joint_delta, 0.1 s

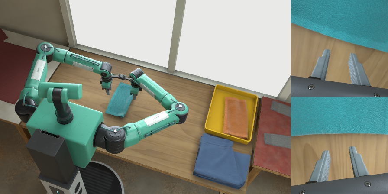R joints 80 42 -88 104 -97 85 144, 567 -174 82, -1 5 -100, 99 15 0, 35. L joints 95 19 -107 99 94 -71 -2, 540 1 83, -1 -6 -100, -99 -15 2, 35. Torso joints 605. Base. Camera -609 -608 1780, 56 17 -81, 33 -94 3

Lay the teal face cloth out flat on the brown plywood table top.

R480479497498482482580500 L482476493465491521430500 T501 B500500500
